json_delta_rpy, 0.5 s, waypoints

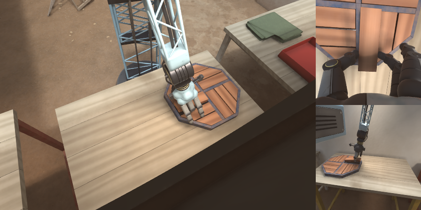R 623 125 884, -4 26 -97, 97 25 3, 49, tips 0 -38 175, 30 95 177, 0 35 177, -30 95 176. Base. Camera 983 -105 1586, -47 12 -88, 22 97 1

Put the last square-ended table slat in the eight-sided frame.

{"arm": {"position": {"x": -0.8, "y": 5.3, "z": -3.8}, "rotation": {"roll": 0.0, "pitch": 0.0, "yaw": 1.1}, "grip": 0.22, "thumb": {"thumb_x": 0.0, "thumb_y": 26.3, "thumb_z": -7.8}, "index": {"index_x": 0.0, "index_y": -0.1, "index_z": 0.1}, "middle": {"middle_x": 0.0, "middle_y": -39.2, "middle_z": -15.0}, "ring": {"ring_x": 0.0, "ring_y": 0.1, "ring_z": -0.1}}, "base": {"forward": 0.1, "left": 0.0, "turn_left": 0.0}}
